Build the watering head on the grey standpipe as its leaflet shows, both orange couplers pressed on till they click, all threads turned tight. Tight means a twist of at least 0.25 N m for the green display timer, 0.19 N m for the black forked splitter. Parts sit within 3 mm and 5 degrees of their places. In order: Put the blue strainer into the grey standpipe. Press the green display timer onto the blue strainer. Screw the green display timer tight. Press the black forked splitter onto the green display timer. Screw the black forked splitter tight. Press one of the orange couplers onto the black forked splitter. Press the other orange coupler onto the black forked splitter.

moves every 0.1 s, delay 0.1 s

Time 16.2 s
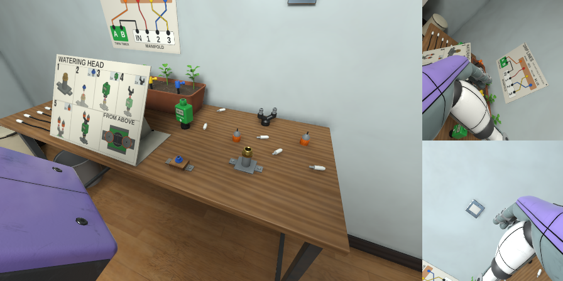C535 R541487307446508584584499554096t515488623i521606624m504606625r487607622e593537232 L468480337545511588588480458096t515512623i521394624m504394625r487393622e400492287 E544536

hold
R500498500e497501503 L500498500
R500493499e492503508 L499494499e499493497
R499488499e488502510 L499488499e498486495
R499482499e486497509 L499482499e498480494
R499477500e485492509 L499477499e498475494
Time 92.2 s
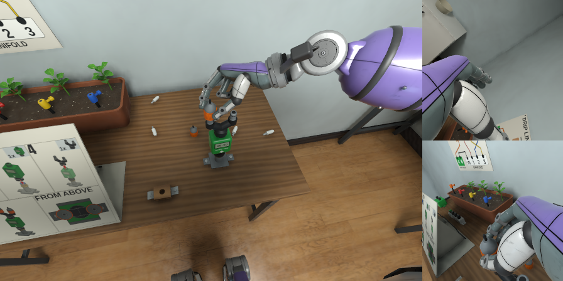C557 R500575318441565452435497576020t516527624i525562626m505563625r490542556e609541285 L389473276450512586583480552096t515512623i521394624m504394625r487393622e402477185 E487558

R500505500
R500506500
R500506500
R500507500t502532487i496481492r500501500
R500507500
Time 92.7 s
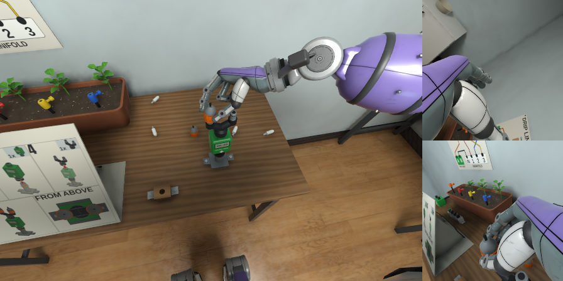C557 R501578319441565452435496576020t516527624i525562626m505563625r490542556e609543285 L389473276450511586583480552096t515512623i521394624m504394625r487393622e402477185 E487558

R500508500
R500507499
R500508499
R501510500
R501511500t500533487
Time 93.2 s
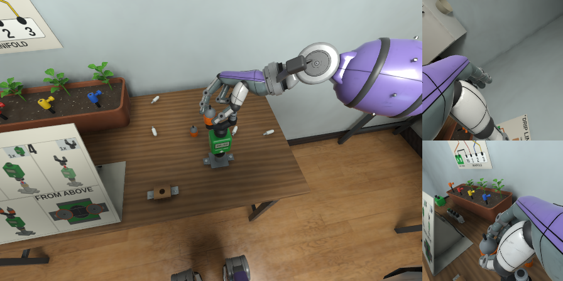C557 R500580319441565453435496576020t517527624i524562625m505563625r490543556e609544285 L389473276450511586583480552096t515512623i521394624m504394625r487393622e402477185 E487558

R500512499
R500511499
R501511499
R501512499t501534487i497483494
hold
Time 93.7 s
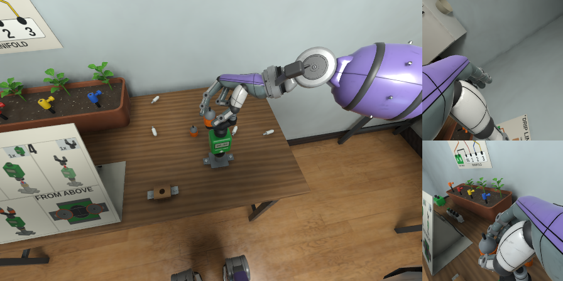C557 R500581319440565453435495576020t518527624i524562625m505562624r490543556e608545285 L389473276450511586583480552096t515512623i521394624m504394625r487393622e402477185 E487558

hold
hold
R500507499
R500504499
R500502499
R500499500
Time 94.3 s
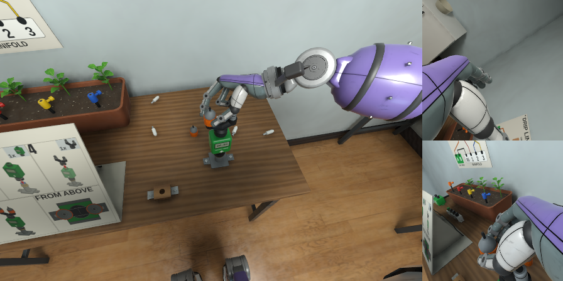C557 R500582319441565453435496576020t519527624i523563626m505562624r490543556e608545285 L389473276450512586583480552096t515512623i521394624m504394625r487393622e402477185 E487558

R501497500
R501495500
hold
R500496500t503533486i498482493
hold
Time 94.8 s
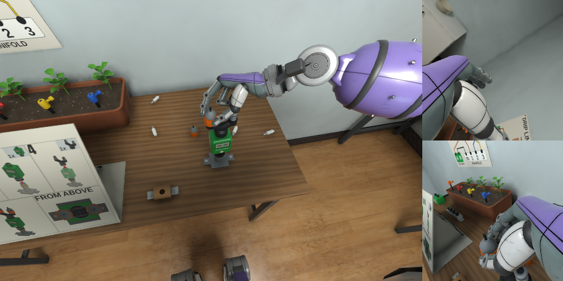C557 R501581318441565452435497576020t517527624i523563626m505563625r490543556e609544285 L389473276450512586583480552096t515512623i521394624m504394625r487393622e402477185 E487558

hold
R500497500t501517495i499491497m500491497
R500498500t500500501i500500501m500499500
R501499500t500499500i500501500m500501500
R501500500t500499500i500502500m500502500
R502499501t501499499i500502499m500502499e501496501
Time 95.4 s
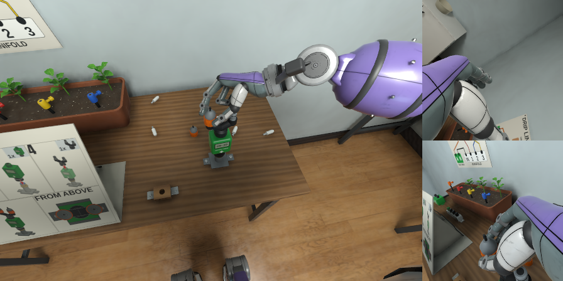C557 R500581318441565452435496576024t516525625i523564627m505564626r490543556e609544285 L389473276450511586583480552096t515512623i521394624m504394625r487393622e402477185 E487558

R503495502t501498499i500502499m500502499
R505490506t500493500i500509500m501508500r500498504
R506486510t499489500i500513500m501513501r500499505
R502492519499502500500t498486500i501517500m501517500r500499505
R495501527499503500500t499487500i501514500m501515500r500499505
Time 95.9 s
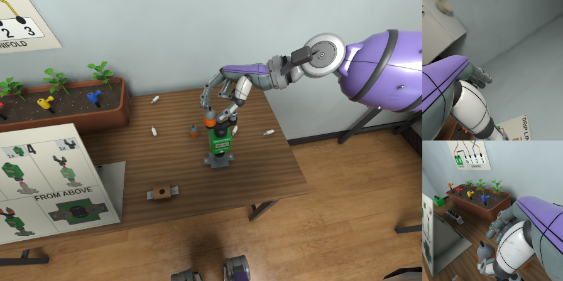C557 R502576321441565452435496576040t517519625i523573626m505573625r490542559e609542285 L389472276450511586583480552096t515512623i521394624m504394625r487393622e402477185 E487558

R490517535499504500500t499492500r500499504
R487533540499505499500r500499504
R489546538499505499500m500501500
R493553535499505500500e474526511
R498557531500505500500
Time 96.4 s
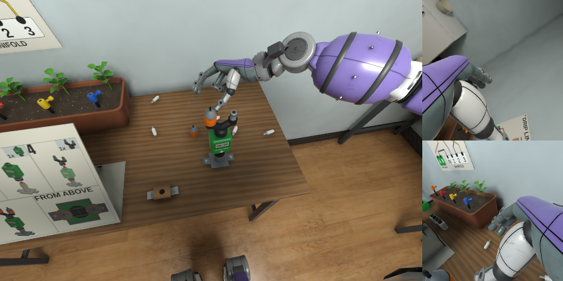C557 R498587339438564455440499580066t515506624i524587626m506588625r490541566e599550293 L389473276450512586583480552096t515512623i521394624m504394625r487393622e402477185 E487558

R501560527500505499500
R502558521500505499500
R503551517500504500500
R503537511
R502522506500502499500
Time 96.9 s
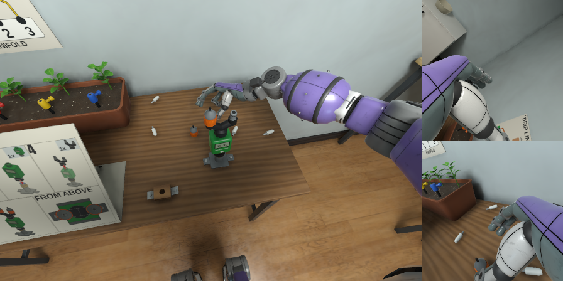C557 R498616352435564458446500584066t515506624i524587626m506588625r490540566e585566295 L389473276450512586583480552096t515512623i521394624m504394625r487393622e402477185 E487558

R501511503
hold
hold
hold
R497502499t500505500i500497500m500495500
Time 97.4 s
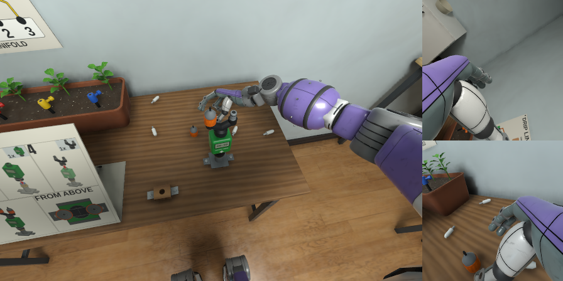C557 R498622354435564459447500585066t515506624i524587626m506588625r490540566e581569295 L389473276450512586583480552096t515512623i521394624m504394625r487393622e402477185 E487558

R494506497
R488512493t500505500m500495500e494504500
R484516490t500504500i500497500m500495500e492506499
R482517489t500504500i500496500m500495500
R483517489t500504500m500495500
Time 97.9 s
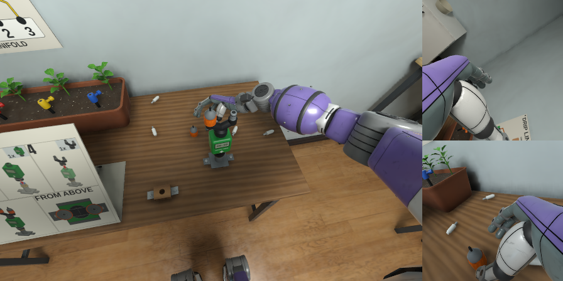C557 R493628351435564459447500585055t515512624i524583626m506581625r490540566e579571295 L389473276450512586583480552096t515512623i521394624m504394625r487393622e402477185 E487558

R486514491t500504500i500496500m500495500
R488512493t500504500i500495500m500495500
R492508495t500504500i500494500m500495500
R494505497t500504500i500494500m500495500
Rt500504500i500494500m500495500
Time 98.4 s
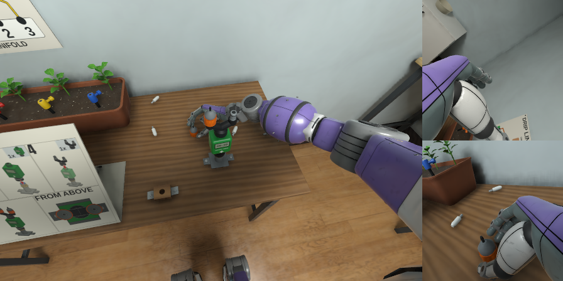C557 R486634347435564460447500585041t515518624i524576626m506573625r490540566e574575293 L389473276450512586583480552096t515512623i521394624m504394625r487393622e402477185 E487558

R499501499t500504500i500493500m500495500
Rt500504500i500493500m500495500
Rt500505500i500493500m500495500
Rt500505500i500493500m500495500
Rt500505500i500493500m500494500
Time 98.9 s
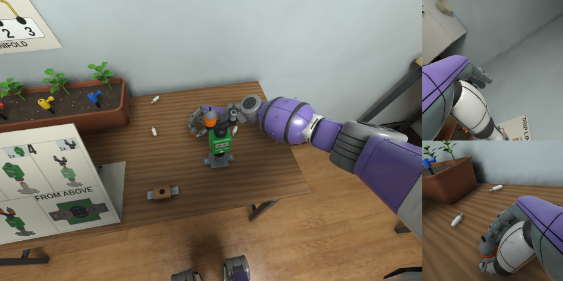C557 R486634346435564460447500585026t515524625i524565626m506565626r490540566e574575293 L389473276450512586583480552096t515512623i521394624m504394625r487393622e402477185 E487558

Rt500501499i500497499m500499499
Rt501514496i499493497m500494497r500500499
Rt502527491i498488495m500489494r500500497
Rt503535487i497484494m499485493
Rm499485493r500500497
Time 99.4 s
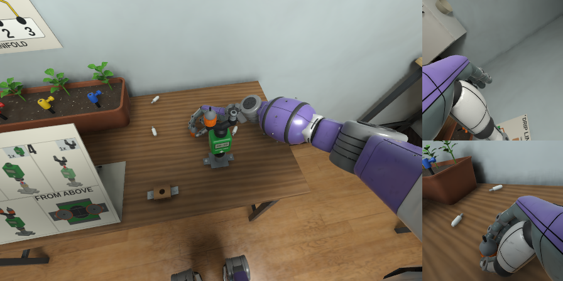C557 R486634346435564460447500585022t515525624i524562625m506563625r490541565e574575293 L389473276450512586583480552096t515512623i521394624m504394625r487393622e402477185 E487558

R500497500i497484494m499484493r500500497
R501493500i498483494
R503484499r500500497
R505474498
R509461496501501500500r500501497e529473506
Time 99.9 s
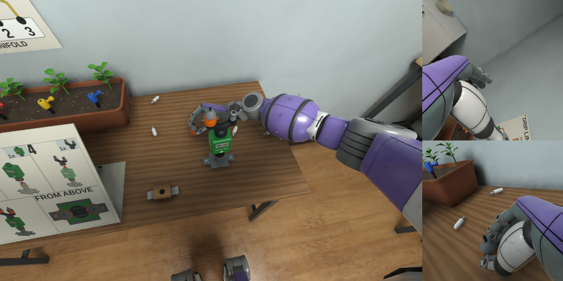C557 R487630346435564460447500585021t515527624i524562625m506563625r490541560e576574294 L389473276450512586583480552096t515512623i521394624m504394625r487393622e402477185 E487558

R514453493
R518445491500502500500
R519444490499502500500r500501498
R521441490500502500500
R521442489500502500500e531461491
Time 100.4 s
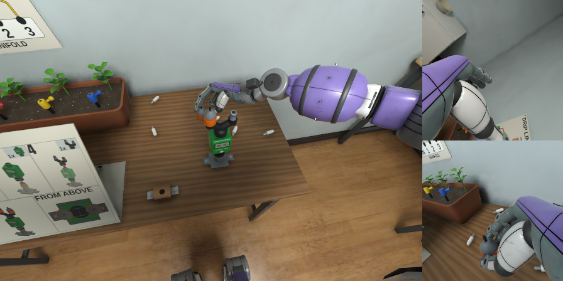C557 R494606343434565462450500587021t515527624i524562625m506563625r490542557e594556295 L389473276450511586583480552096t515512623i521394624m504394625r487393622e402477185 E487558

R523441488500503500500e530461487
R523444486499504500500e528465482
R524453481499505499500
R524462475500506499500
R522479470500506500500
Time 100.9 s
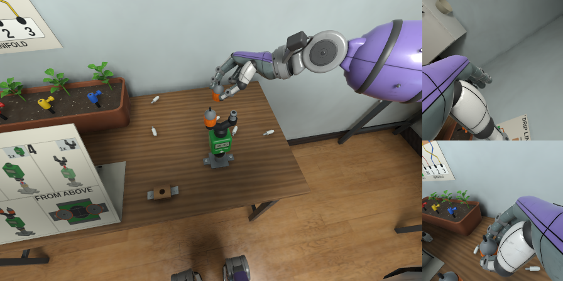C557 R507576334432566468458500591021t515527624i524562625m506563625r490542556e610537286 L389473276450511586583480552096t515512623i521394624m504394625r487393622e402477185 E487558

R518492469500504500500
R512501475500502500500
R508503482500501500500
R503502491t505533487r500501500
R501501497499500500500
